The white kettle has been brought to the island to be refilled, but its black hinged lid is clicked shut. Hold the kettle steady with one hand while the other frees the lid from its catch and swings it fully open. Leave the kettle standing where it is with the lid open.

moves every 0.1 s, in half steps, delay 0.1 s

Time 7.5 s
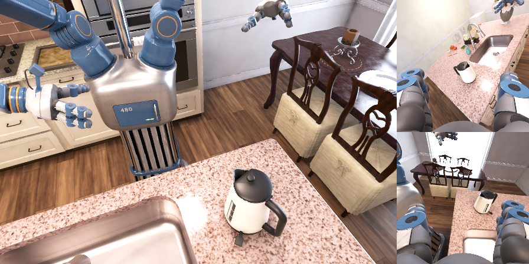C546 R423593370589533531535494406115t500428616i515570617m485570617e357533415 L554581452467530411416534542115t500572616i515429617m485429617e509519495

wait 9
R502502501 L499500497i500501500m500501500
R513510499500504500500 L496508485506496502500t500495500i500506500m500506500
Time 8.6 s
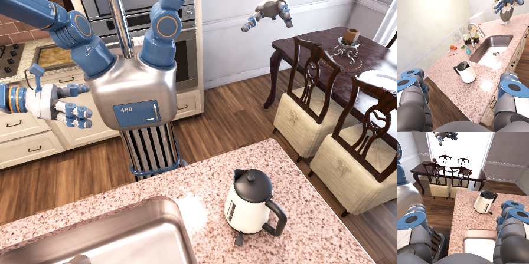C546 R423593370589533531535494406115t500428616i515570617m485570617e357533415 L553581452467530411416534542115t500572616i515430617m485430617e509519495

R528522497501508498500 L492518468514492504500t500488500i500512500m500512500
R543534497501512498500 L490526450520486506500t500488500i500512500m500512500
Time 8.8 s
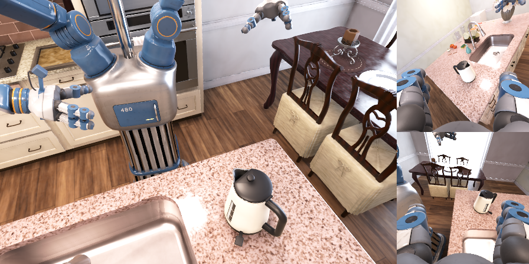C546 R426595369590533529532494405115t500428616i515570617m485570617e358533414 L553583449469534411415531542110t500568617i515435618m485435618e508518494

R553542497501516498500 L487532436524482507500t500489499i500511499m500511499
R555546496499516497500 L485534430526480508500t500490499i500511499m500511499
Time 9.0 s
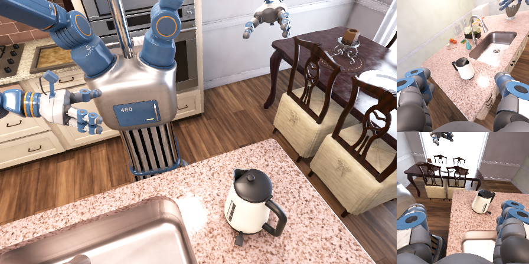C546 R432600369592532524527495404115t500428616i515570617m485570617e359535413 L551586442474541413411525538096t500560616i515442618m485442618e505517493

R557548497499516497500 L484534431526480508500t500489500i500511500m500511500
R557548497501518498500 L485534432526480508500t500488499i500512498m500512498
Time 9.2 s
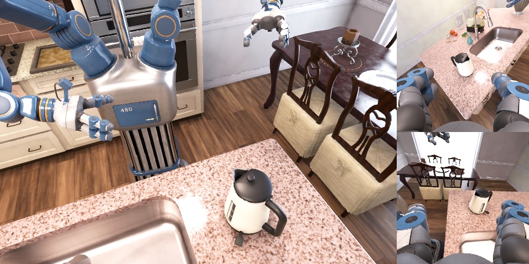C546 R438605368593531518521494402115t500428616i515570617m485570617e361537410 L550590434479549415408518534084t500555616i515448617m485448617e502515491

R556546499501518498500 L485534432526478508500t500488497i500512496m500512496
R556546499499516497500 L486532431524478507500t500488494i500512493m500512493
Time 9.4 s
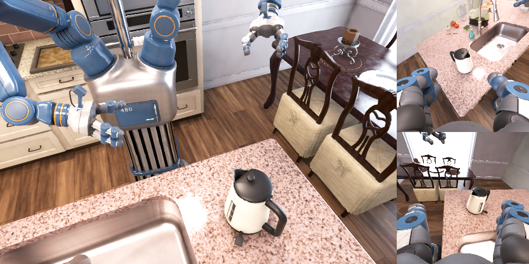C546 R444610368595530512514495401115t500428616i515570617m485570617e362540407 L548594426484556419405512528071t500548615i515455616m485455616e501515490

R556548499499516497500 L485532430524478507500t500487492i500513493m500513493
R556548499502518497500 L484532431525478509500t500488494i500512495m500512495
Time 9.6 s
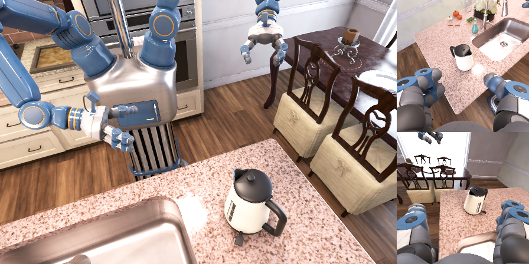C546 R451616368596529506508494400115t500428616i515570617m485570617e364543404 L546598419488563423402507521056t500541611i515462612m485462612e501514489

R556548499502518497500 L485532432525476509500t500492498i500504499m500504499
R556548499501516498500 L486532431524476507500t500497499i500503499m500503499
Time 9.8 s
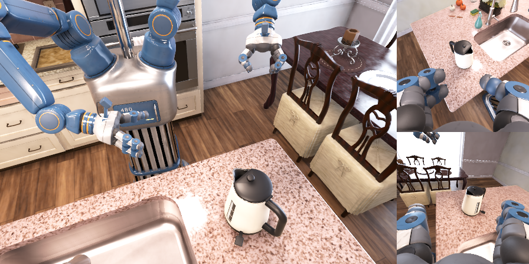C546 R457621368596527500501495400115t500428616i515570617m485570617e366548401 L545601411492570429401502512045t500535609i515467610m485467610e502515488

R556548499501516498500e528542473 L485532430524476507500t500497499i500503499m500503499
R554546498499518497500 L485532432524474507500t500496498
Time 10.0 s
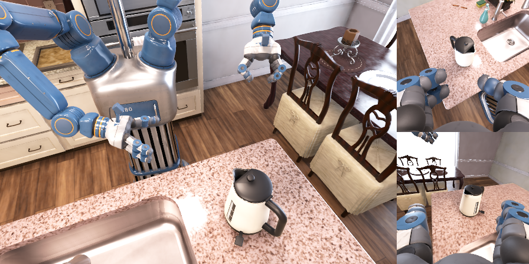C546 R463627368596527495496496400115t500428616i515570617m485570617e369553398 L543605403496576435400498504043t500533609i515468610m485468610e506517485

R554544498499516497500 L487532433523474506500t500497500i500502500m500502500
R553544497501516498500 L485532432523474506500t500497499i500502500m500502500
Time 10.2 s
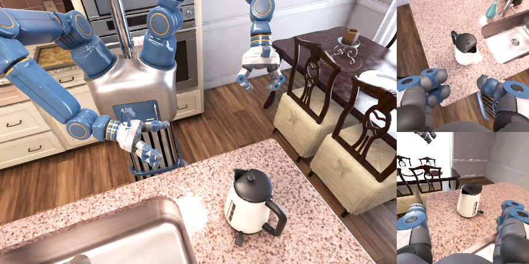C546 R469632367596526489489496401115t500428616i515570617m485570617e372558395 L542609396500581442400496494039t500531608i515469609m485469609e509519481

R553544497501516498500 L485532432524474504500t500499500i500501500m500501500
R554546498499516497500 L485532432524474504500t500498499i500502499m500502499
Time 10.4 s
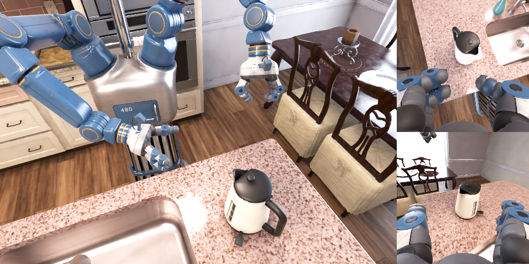C546 R475636367595525483484497401115t500428616i515570617m485570617e376563393 L540612388504586449401495485038t500530608i515470609m485470609e511521473

R557546497499518497500 L485534432524474504500t500500501i500501500m500501500
R557546497501518498500 L485534432525472502500t500498500i500501500m500501500
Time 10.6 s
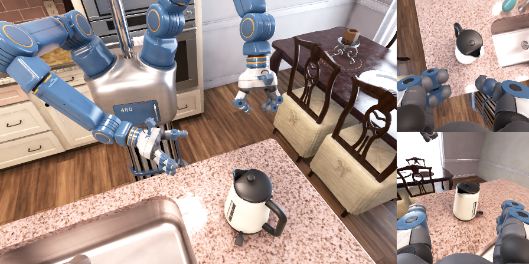C546 R481642367594524477477497403115t500428616i515570617m485570617e382569391 L539616380506590457403495475036t500530607i515471609m485471609e510524463

R555546496501518498500 L485534432525472502500t500500501
R557546495501518498500 L484536434525472502500
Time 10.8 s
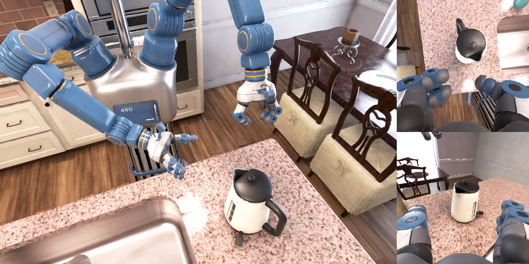C546 R488647366593524471471497404115t500428616i515570617m485570617e389574391 L537620373509594467407497465036t500529608i515471609m485471609e508528452

R559544494501516496500 L484540434525474502500t500501500
R559542494501516496500 L487542433526474501500
